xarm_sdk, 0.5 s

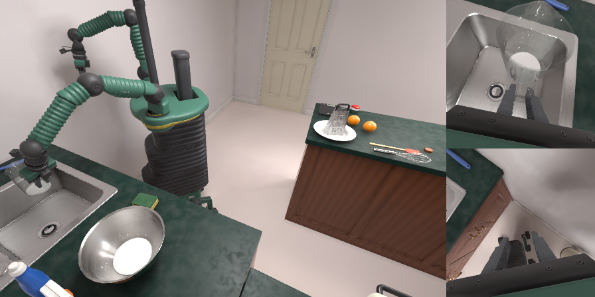R 429 -181 1238, 18 -1 -98, 1 -100 1, 45. L 625 393 998, 35 -36 -86, -71 -70 0, 22. Base. Camera 134 1299 1672, -32 -74 -60, -92 39 1
right.set_servo_cartesian([429.3, -180.9, 1237.8, 179.6, -10.3, 0.5])
right.set_gripper_position(346)
left.set_servo_cartesian([625.3, 392.6, 998.0, 179.9, -30.1, -45.3])
left.set_gripper_position(169)
base.move(0.0, 0.0, 0.0)

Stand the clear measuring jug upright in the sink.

right.set_servo_cartesian([428.9, -180.6, 1238.1, 179.5, -10.2, 0.5])
left.set_servo_cartesian([629.7, 390.1, 882.8, 180.1, -30.6, -44.6])
left.set_gripper_position(0)
base.move(0.1, -0.1, 0.0)
